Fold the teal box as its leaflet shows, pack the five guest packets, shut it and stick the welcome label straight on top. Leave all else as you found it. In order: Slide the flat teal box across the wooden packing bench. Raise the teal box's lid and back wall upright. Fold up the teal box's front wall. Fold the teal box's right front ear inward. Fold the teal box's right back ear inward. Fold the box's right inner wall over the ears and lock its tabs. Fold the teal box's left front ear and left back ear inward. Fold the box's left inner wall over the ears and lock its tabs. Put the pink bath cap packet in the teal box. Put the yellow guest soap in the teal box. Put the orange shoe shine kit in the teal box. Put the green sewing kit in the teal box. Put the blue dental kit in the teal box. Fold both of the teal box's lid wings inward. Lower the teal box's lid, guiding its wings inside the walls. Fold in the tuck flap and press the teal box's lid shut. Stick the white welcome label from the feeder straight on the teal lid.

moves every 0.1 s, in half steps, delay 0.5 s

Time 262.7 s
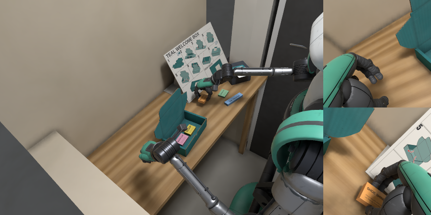C544 R530707479495600504414493551031t515521624i523567625m506566625r490540561l479540555e639663457 L474686375509599511577500436033t515476624i523429626m506429625r490460566l478461559e542675300

R439496399500502500500
R435504400500502500500r500501499l500501499
R435504400500504500500
R435502400
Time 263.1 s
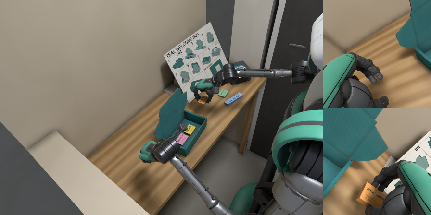C544 R528696461495600505415493552031t515521624i523567625m506566625r490541558l479540553e637665456 L474686375509599511577500436033t515476624i523429626m506429625r490460566l478461559e542675300

R436502402500502500500e423504447
R443502412500502500500e431498451
R453502427e444496458
R473502458
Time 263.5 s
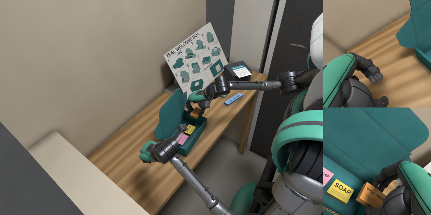C544 R514696438495600504417494555030t515521624i523567625m506566625r490542556l478541551e618672444 L474686375509599511577500436033t515476624i523429626m506429625r490460566l478461559e542675300

R489502483
R500498500
Rt500519495r499501500
hold
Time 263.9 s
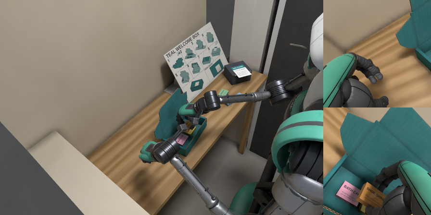C544 R504696422496600505417494556030t515521624i523567625m506566625r490542556l478541551e606672436 L474687375509599511577500436033t515476624i523429626m506429625r490460566l478461559e542675300

hold
R492528506
R488554512500502500500
R488568512
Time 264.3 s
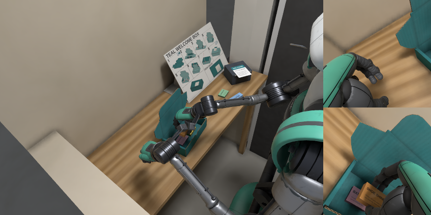C544 R501697418495600505417493556030t515521624i523567625m506566625r490542556l478541551e602672432 L474686375509599511577500436033t515476624i523429626m506429625r490460566l478461559e542675300

R493562508
R495554504
R499542503
R500524500
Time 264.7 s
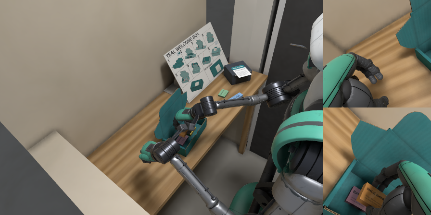C544 R500700419495600505417494556030t514521624i523566625m506566625r489543556l478541551e602672432 L474686375509599511577500436033t515476624i523429626m506429625r490460566l478461559e542675300

hold
hold
Rt501515497i500494498m500493497
Rt500505499i500498499m500497499
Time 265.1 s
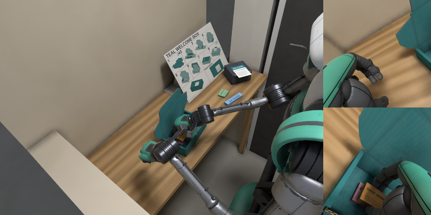C544 R499712421496600505418494557030t514521624i523566625m506566625r489543556l478541551e603673430 L474686375509599511577500436033t515476624i523429626m506429625r490460566l478461559e542675300

Rt500499500i500501500m500501500
Rt500499500i500501500m500501500
Rt500498500i500502500m500502500
Rt500498500i500502500m500502500
Rt500495500i500508500m500507500r500499501l500499501
Rt501492500i500512500m500513500r500500503
Rt501495500m500511500r500499504l500499504
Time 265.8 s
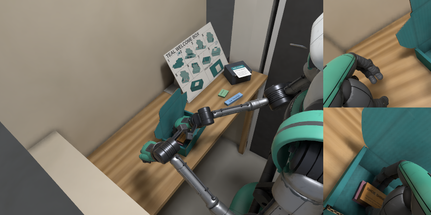C544 R499714421495600505418493557033t514519624i523567625m506567625r489543556l478541551e604673430 L474686375509599511577500436033t515476624i523429626m506429625r490460566l478461559e542675300

Rt501498500r500499503
Rt500501500r500498506l501499506
hold
R502494499r500499505l501499504
R502470499
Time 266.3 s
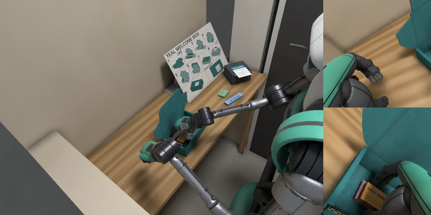C544 R499714421495600505418494557052t515512624i523579625m506579625r490543559l478540552e604673430 L474686375509599511577500436033t515476624i523429626m506429625r490460566l478461559e542675300

R504442498e495492512
R504418498e490488516
R509414505
R529436532
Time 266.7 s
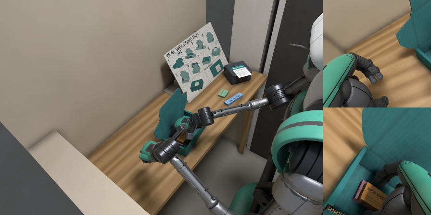C544 R499714421495600505418494557053t515512624i523581625m506581625r490541564l478539558e604673430 L474686375509599511577500436033t515476624i523429626m506429625r490460566l478461559e542675300

R553466563499500498500
R570488584
R575494588498500496500
R573496589e577492553
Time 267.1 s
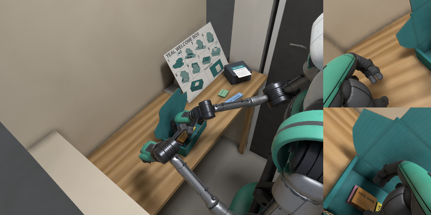C544 R500702421495600505418493557053t515513624i523581625m506581625r490540566l479539559e603672432 L474686375509599511577500436033t515476624i523429626m506429625r490460566l478461559e542675300

R572496587e579486552
R572498587499502498500e579482548
R574500586498502496500e581478543
R574502586
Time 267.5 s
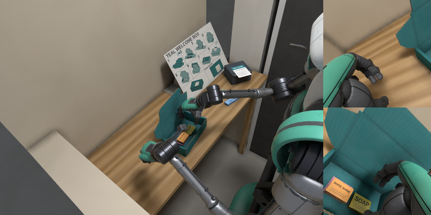C544 R510695433495600504418494557053t515513624i523581625m506581625r490540566l479539559e610672439 L474687375509599511577500436033t515476624i523429626m506429625r490460566l478461559e542675300

R574504586498500496500
R573510585
R574512586
R575514584499502498500
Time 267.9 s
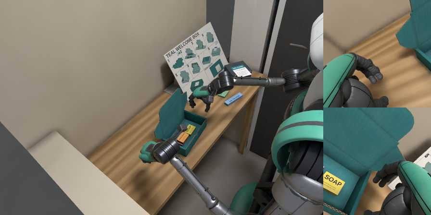C544 R527695453497600503418496557053t515513624i523581625m506581625r490540566l479539559e631669451 L474687375509599511577500436033t515476624i523429626m506429625r490460566l478461559e542675300

R575514584
R575516584498502496500
R573516585
R566512575e551442517
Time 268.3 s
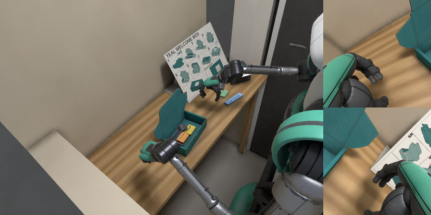C544 R540696468499600502418498557053t515513624i523581625m506581625r490540566l479539559e643664456 L474686375509599511577500436033t515476624i523429626m506429625r490460566l478461559e542675300

R554510560
R531506536
R512502514
hold
